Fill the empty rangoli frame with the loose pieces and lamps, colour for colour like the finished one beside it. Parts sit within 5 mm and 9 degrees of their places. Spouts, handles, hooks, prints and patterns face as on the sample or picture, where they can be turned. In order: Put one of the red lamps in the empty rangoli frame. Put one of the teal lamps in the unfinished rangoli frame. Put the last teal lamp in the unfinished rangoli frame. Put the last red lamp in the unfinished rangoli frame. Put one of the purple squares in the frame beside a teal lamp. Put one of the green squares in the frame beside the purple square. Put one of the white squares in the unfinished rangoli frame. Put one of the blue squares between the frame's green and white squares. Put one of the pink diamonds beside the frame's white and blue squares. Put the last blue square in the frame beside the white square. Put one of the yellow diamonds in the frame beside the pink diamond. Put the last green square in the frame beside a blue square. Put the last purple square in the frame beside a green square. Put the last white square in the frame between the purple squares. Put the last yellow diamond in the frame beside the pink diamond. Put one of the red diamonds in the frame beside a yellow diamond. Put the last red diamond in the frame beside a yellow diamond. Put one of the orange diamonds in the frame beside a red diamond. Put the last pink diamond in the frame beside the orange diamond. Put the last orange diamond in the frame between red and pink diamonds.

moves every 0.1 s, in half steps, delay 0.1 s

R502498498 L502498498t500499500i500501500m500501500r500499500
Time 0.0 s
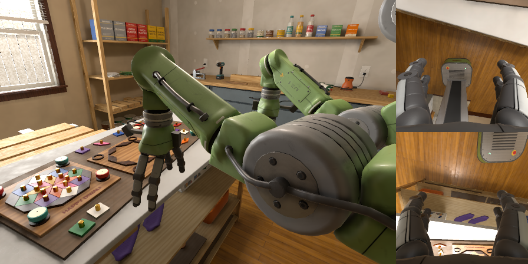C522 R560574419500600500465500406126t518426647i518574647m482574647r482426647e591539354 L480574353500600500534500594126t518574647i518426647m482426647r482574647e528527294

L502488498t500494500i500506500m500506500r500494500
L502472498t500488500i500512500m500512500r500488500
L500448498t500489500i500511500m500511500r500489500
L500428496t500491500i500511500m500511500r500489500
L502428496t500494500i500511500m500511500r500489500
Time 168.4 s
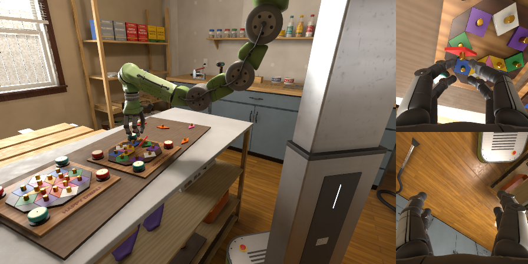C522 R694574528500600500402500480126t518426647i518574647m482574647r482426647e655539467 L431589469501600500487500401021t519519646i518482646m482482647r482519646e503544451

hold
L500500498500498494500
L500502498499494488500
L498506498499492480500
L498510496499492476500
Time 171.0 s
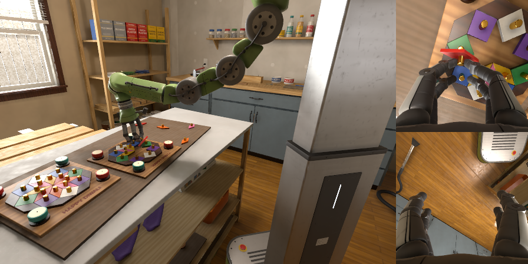C522 R694574527500600500402500480126t518426647i518574647m482574647r482426647e655539467 L431598468519598499493500400009t518509647i518484649m482482647r482519646e494538452

Lt500493497
hold
hold
hold
hold
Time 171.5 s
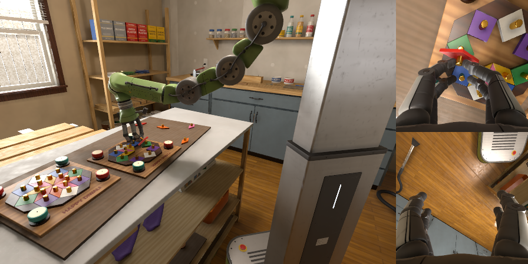C522 R694574527500600500402500480126t518426647i518574647m482574647r482426647e655539467 L431598468520598499493500400008t518507646i518482649m482482647r482519646e494538452

L504498498
hold
hold
L504494500
L504486500
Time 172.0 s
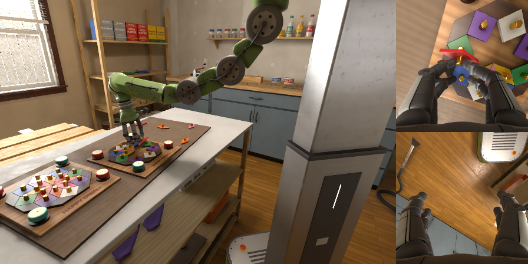C522 R694574527500600500402500480126t518426647i518574647m482574647r482426647e655539467 L431598468520598499493500400008t518507646i518482649m482482647r482519646e494538452

L502478498
L502470498
L502472496500496506500
L502476494501494514500
L505484486501488526500
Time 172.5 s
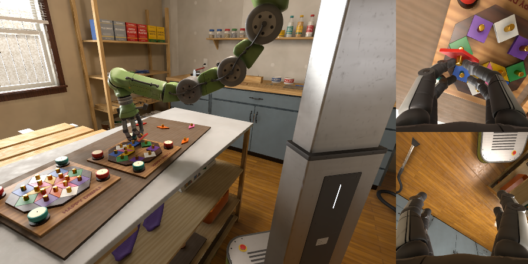C522 R694574527500600500402500480126t518426647i518574647m482574647r482426647e655539467 L431592468516599499495500400008t518507646i518482649m482482647r482519646e497539451

L507488482500484538500
L511490477498480548500
L511490477496476554500
L511492477493474556500
L509494480491474556500
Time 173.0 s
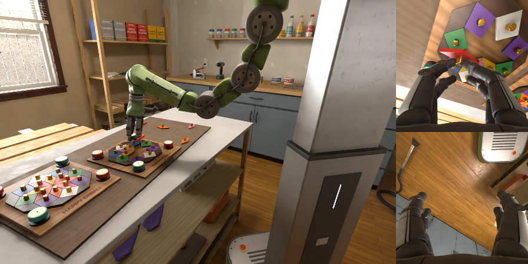C522 R694574527500600500402500480126t518426647i518574647m482574647r482426647e655539467 L431589463476597497512500401008t518507646i518482649m482482647r482519646e520555447

L509500482490476552500
L507506484490480544500
L505516488491486530500
L504524494495492520500
L502522496
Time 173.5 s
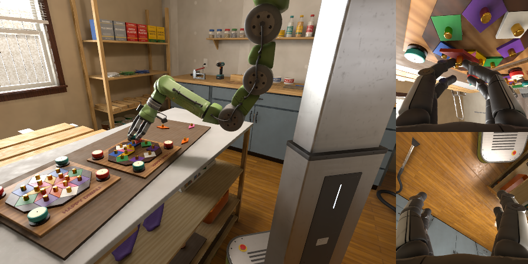C522 R694574527500600500402500480126t518426647i518574647m482574647r482426647e655539467 L432591459443580482530500405008t518507646i518482649m482482647r482519646e538563444

L502514498
L502508498
hold
hold
hold
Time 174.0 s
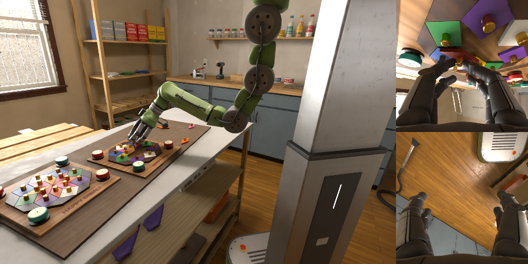C522 R694574527500600500402500480126t518426647i518574647m482574647r482426647e655539467 L432594459441579482530500405008t518507646i518482649m482482647r482519646e539564444

L500500496506504500500
L498502494512506499500
L500504494516508497500
L500504494516508497500
L500506496510506500500
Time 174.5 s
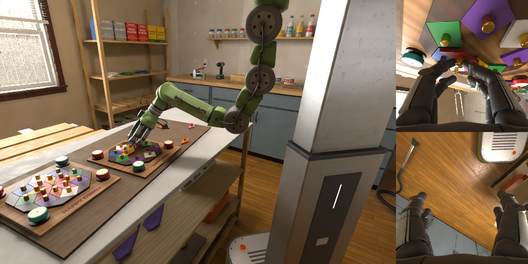C522 R694574527500600500402500480126t518426647i518574647m482574647r482426647e655539467 L432595458441581494525511404008t518507646i518482649m482482647r482519646e540564442

L500508498
L500508500
L500508500
L500508500
L498504500
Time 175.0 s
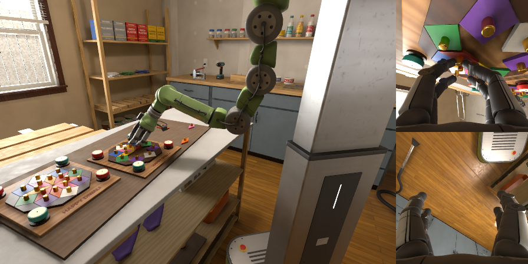C522 R694574527500600500402500480126t518426647i518574647m482574647r482426647e655539467 L432597458441581495524511404008t518507646i518482649m482482647r482519646e541564442

hold
hold
hold
Lt500503499i500497500
hold
Lt500503499
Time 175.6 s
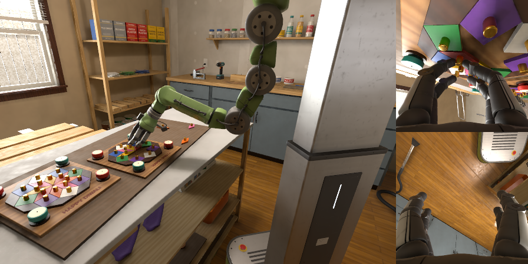C522 R694574527500600500402500480126t518426647i518574647m482574647r482426647e655539467 L431597459441581495524511404012t518509645i518481649m482482647r482519646e540564442

Lt500504499i500498499
Lt500506501i500498500
Lt500507501i500498499
Lt500508502i500498500
Lt500507501i500498499
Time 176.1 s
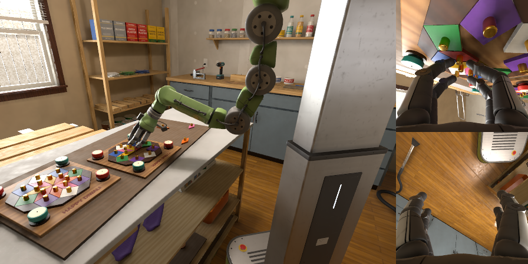C522 R694574527500600500402500480126t518426647i518574647m482574647r482426647e655539467 L431597459441581495524511404023t518517646i518478648m482482647r482519646e540564442

Li500498499
Lt501504500i500498499
Lt501504500i500498499
Lt502503501i500499499
Lt501502501
Lt501500502
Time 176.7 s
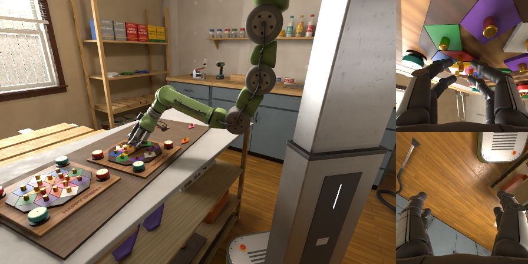C522 R694574527500600500402500480126t518426647i518574647m482574647r482426647e655539467 L431597459441581495524511404031t519523646i518476647m482482647r482519646e540564442

Lt500499501
L502500498t499498501
L502494500t498497500
L500484504t498498499
L496472510t499500499
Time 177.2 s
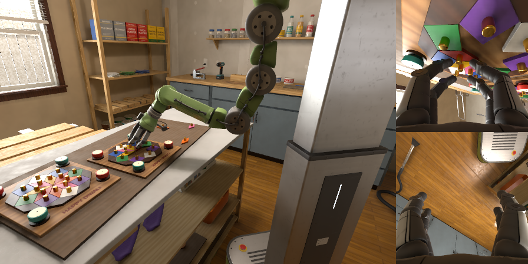C522 R694574527500600500402500480126t518426647i518574647m482574647r482426647e655539467 L432596459441581494524511404028t518520648i518476647m482482647r482519646e540564442

L493468526500504500500t501502499
L490470548498508498500
L485480573498512498500
L478492593496514498500
L477498605496516498500
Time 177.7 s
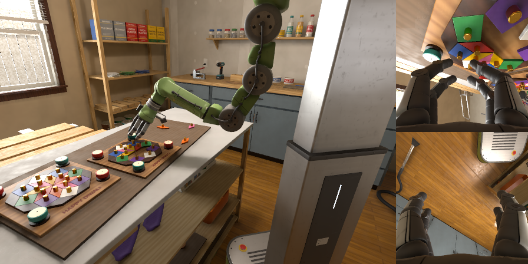C522 R694574527500600500402500480126t518426647i518574647m482574647r482426647e655539467 L429590472442581497518509402030t518521646i518476647m482482647r482519646e532561448

L477498607498516498500
L477498607498518500500
L477498607498518500500
L479498607496518500500
L479496607496516500500
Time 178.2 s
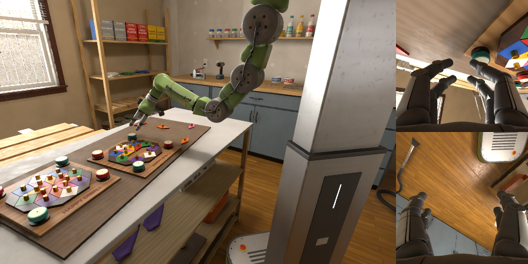C522 R694574527500600500402500480126t518426647i518574647m482574647r482426647e655539467 L421590504443582503502505400030t518521646i518476647m482482647r482519646e520555461

L479496607498516502500
L479498605498518502500
L479500605498518502500
L479502601498516502500
L482506585498514502500
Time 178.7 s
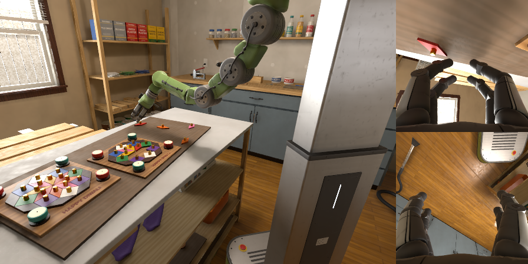C522 R694574528500600500402500480126t518426647i518574647m482574647r482426647e655539467 L415590533443581508487501401030t518521646i518476647m482482647r482519646e509543477

L487510565500512502500
L494512542500508502500
L497510518
hold
L502500498
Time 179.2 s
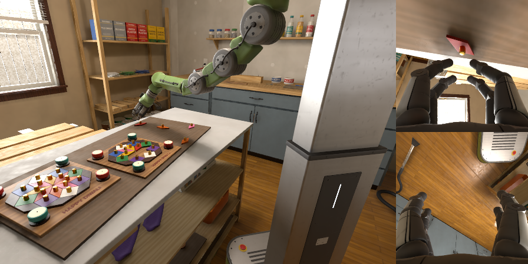C522 R694574528500600500402500480126t518426647i518574647m482574647r482426647e655539467 L413593544442581511481499402030t518521646i518476647m482482647r482519646e505535484

hold
L502500498
hold
L502502498t500497500i500505500
L502508498500502500500
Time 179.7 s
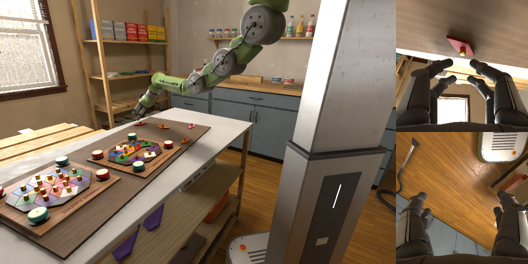C522 R694574528500600500402500480126t518426647i518574647m482574647r482426647e655539467 L413594544442581511481500402028t518521646i518476647m482482647r482519646e505535484

L502516496i500505500
L502522496t500498500i500504499m500505499r500495499
L502522498t500500501i500502500m500499500r500499500
L502516500m500499500r500501500
L502510498t500501500
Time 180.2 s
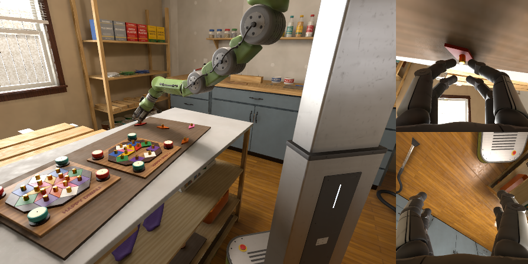C522 R694574527500600500402500480126t518426647i518574647m482574647r482426647e655539467 L413599544442581511480500402020t518518647i518482646m482482647r482517646e505534484

hold
hold
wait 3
Lt500497500i500503500m500503500r500498500
Lt500495500i500505500m500505500r500496500
Lt500495500i500505500m500505500r500496500
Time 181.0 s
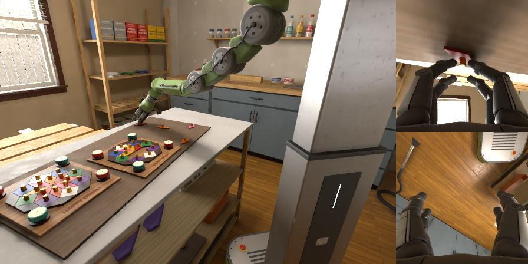C522 R694574527500600500402500480126t518426647i518574647m482574647r482426647e655539467 L413600544442581511480500402017t518516647i518483647m482484647r482517646e505534484

Lt500495500i500499500m500505500r500496500
Lt500500499m500505500r500495500
Lt500501499m500505500
Lt500501500m500505500r500495500
Lm500505500r500495500
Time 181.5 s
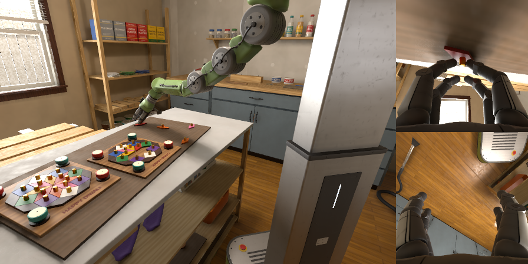C522 R694574527500600500402500480126t518426647i518574647m482574647r482426647e655539467 L413600544442581511480500402016t518515646i518483647m482491647r482511646e505534484

Lt500501500m500505500r500495500
Lt500501500r500495500
Lt500497499i500504499m500503498r500497499
Lt500493498i500509497m500508496r500493496
Lt500499500i500502500m500502499r500497499
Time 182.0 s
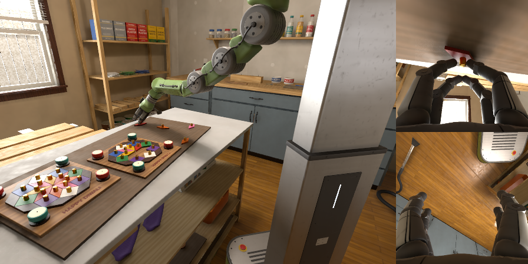C522 R694574527500600500402500480126t518426647i518574647m482574647r482426647e655539467 L413600544442581511480500402010t518512646i518486646m482494646r482507646e505534484

Lt500499499i500503499m500505498r500495498
Lt500497498i500507497m500510496r500490496
Lt500492497i500512495m500515493r500485493
L502496498
L502486498i500509497
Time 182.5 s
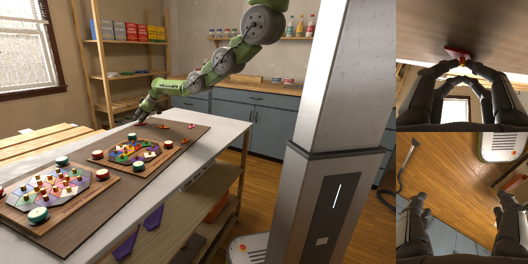C522 R694574527500600500402500480126t518426647i518574647m482574647r482426647e655539467 L413600544442581511480500402008t518512645i518488645m482495646r482506646e505534484

L502476498i500510497
L504460492
L505450482500498500500i500510496
L508450462500490500500
L511462437500484500500
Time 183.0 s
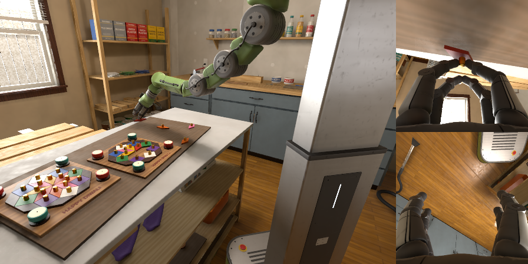C522 R694574528500600500402500480126t518426647i518574647m482574647r482426647e655539467 L414590540442581510483500401008t518512645i518488646m482495646r482506646e507539481

L516480413500478500500
L519492395500474500500
L521498385500472500500
L523500381500470500500
L523502381498470500500
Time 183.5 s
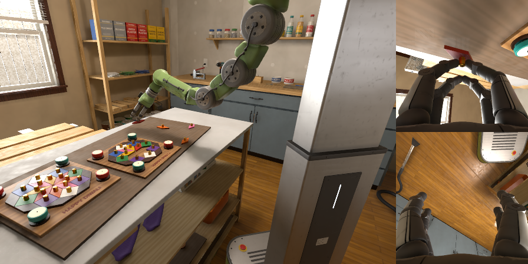C522 R694574527500600500402500480126t518426647i518574647m482574647r482426647e655539467 L419587512441581498506501400008t518512646i518488646m482495646r482506646e516550468

L521500383498470500500
L521500383498470500500
L521500383498470500500
L521500381498470500500
L521500381500470500500
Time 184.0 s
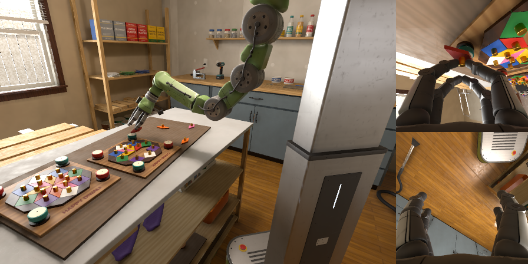C522 R694574527500600500402500480126t518426647i518574647m482574647r482426647e655539467 L424587481444581482531501405008t518512646i518488646m482495646r482506646e524557455

L523502381500470498500
L523500383498470498500
L521500385498472500500
L521502389498472500500
L518506403498476500500
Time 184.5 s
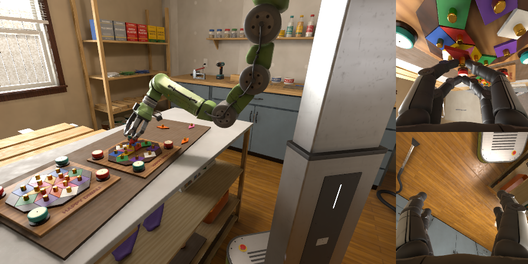C522 R694574527500600500402500480126t518426647i518574647m482574647r482426647e655539467 L430588450451581468554501416008t518512646i518488646m482495646r482506646e530560446

L513512425498480500500
L510522454498488500500
L505528478500494500500
L502524492
L500516496
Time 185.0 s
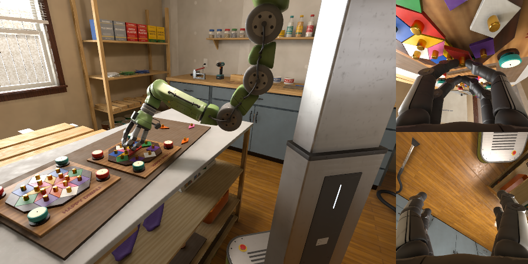C522 R694574527500600500402500480126t518426647i518574647m482574647r482426647e655539467 L432593439454581464563500422008t518512646i518488646m482495646r482506646e533562444

hold
L502502498
hold
hold
L500500498500496500500
L500502498500492500500
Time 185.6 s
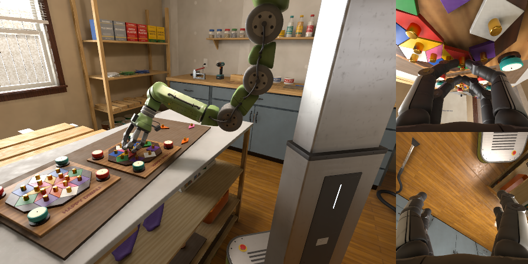C522 R694574527500600500402500480126t518426647i518574647m482574647r482426647e655539467 L432595439455581463563500423008t518512646i518488646m482495646r482506646e533562444

L500506498
L500508498500498500500
L502510498
L502508498
L500506498
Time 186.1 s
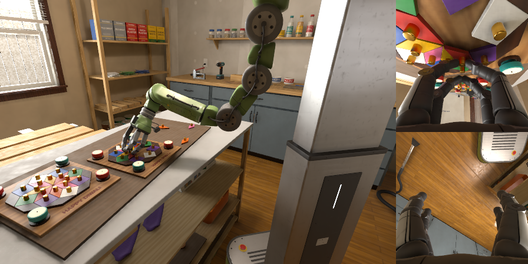C522 R694574527500600500402500480126t518426647i518574647m482574647r482426647e655539467 L432597439456581462566500424008t518512646i518488646m482495646r482506646e533562444

L500504498
L500502498
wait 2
Lt500494498i500507497m500511495r500489495
Lt500498499i500503499m500504498r500496498
Lt500501500i500499500m500499500r500501500
Lt500502500i500499500m500499500r500501500
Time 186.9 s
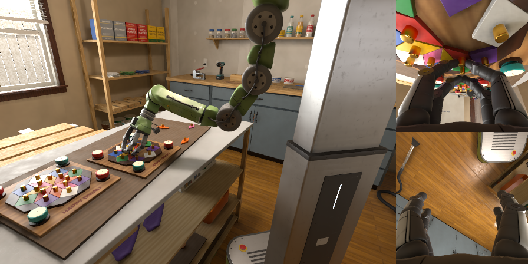C522 R694574527500600500402500480126t518426647i518574647m482574647r482426647e655539467 L431598439456581462565500424011t518513646i518486646m482493647r482508647e532562444

Lt500502500i500498500m500498500r500502500
Lt500502500i500498500m500498500r500502500
Lt500505500i500495500m500493500r500507500
Lm500489500r500510500
Lt500502501i500498501
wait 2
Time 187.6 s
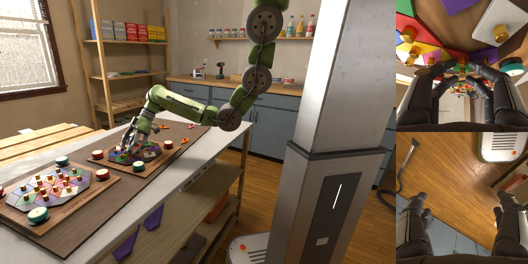C522 R694574527500600500402500480126t518426647i518574647m482574647r482426647e655539467 L431598439456581462565500424020t518518646i518482646m482483647r482517647e532562444

L502492498
L502486500
L504476506500498500500
L511468516500496500500
L526468537500494500500
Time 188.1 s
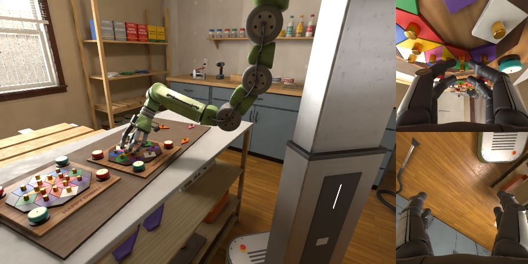C522 R694574527500600500402500480126t518426647i518574647m482574647r482426647e655539467 L432594440456581461566500425020t518518647i518482647m482482647r482519647e532561445

L543476560500490500500
L560486581502486498500
L570494591502484498500
L580500590500482498500
L588500586500482500500t500501500
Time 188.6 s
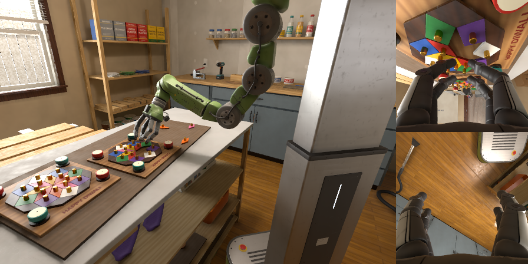C522 R694574527500600500402500480126t518426647i518574647m482574647r482426647e655539467 L446590459461581457574500433020t518518647i518482647m482481647r482519647e535560450

L598500578500482500500
L605502567500482498500
L607504559500482498500
L602508549500482500500
L586512536500486500500
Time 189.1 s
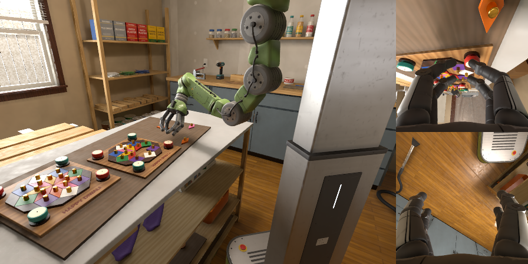C522 R694574527500600500402500480126t518426647i518574647m482574647r482426647e655539467 L473590478467581451584501445021t518519647i518482647m482481647r482519647e543558452

L563516525500490498500
L535514512
L514510503
L504506500
hold
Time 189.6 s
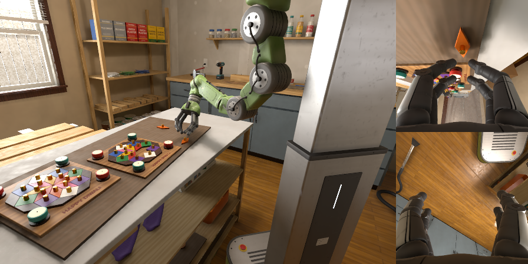C522 R694574527500600500402500480126t518426647i518574647m482574647r482426647e655539467 L485593482471581449587500450021t518519647i518482647m482481647r482519647e545554451

hold
L500498498500498500500
hold
hold
hold
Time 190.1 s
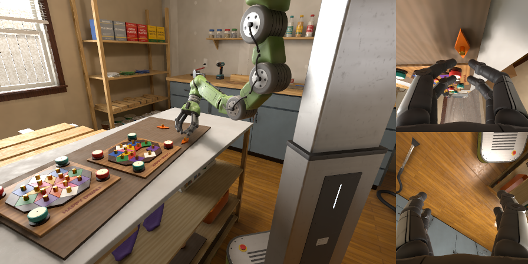C522 R694574527500600500402500480126t518426647i518574647m482574647r482426647e655539467 L485593483471581448587500451021t518519647i518482647m482481647r482519647e545554451

L500500498
L500504498e502498498
L500510498e502500496
L500518496500502500500e502504496
L500526496e502508496
L500526498
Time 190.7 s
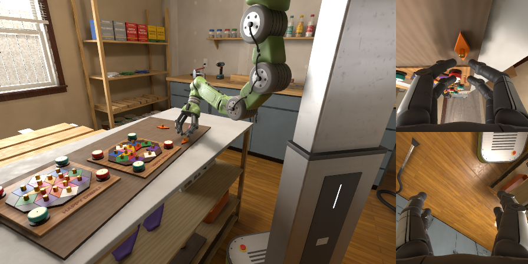C522 R694574528500600500402500480126t518426647i518574647m482574647r482426647e655539467 L485596482471581449587500451021t518519647i518482647m482481647r482519647e545555451

L498518498
L500508498
L500502498
hold
hold
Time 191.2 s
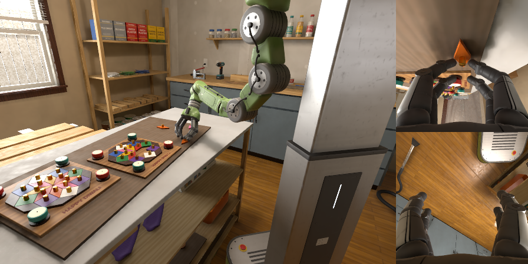C522 R694574528500600500402500480126t518426647i518574647m482574647r482426647e655539467 L485600482471581449587500450021t518519647i518482647m482481647r482519647e545556451

L502500498
hold
L500500498
hold
L500500498
hold
L500500498
hold
Lt500495500i500506500m500505500r500495500
hold
Lt500495500i500506500m500505500r500495500
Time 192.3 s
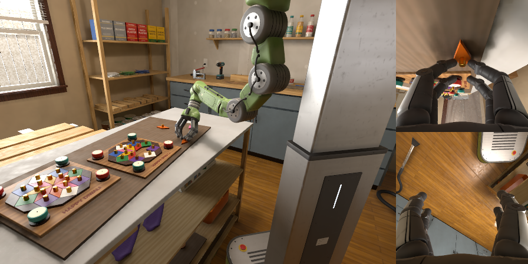C522 R694574528500600500402500480126t518426647i518574647m482574647r482426647e655539467 L485600482471581449587500450014t518516647i518485647m482485647r482515647e545556451

Lt500499500i500501500m500506500r500495500
Li500501499m500505500r500495500
Lm500506500r500495500
Lm500506500r500495500
Lm500506500r500495500
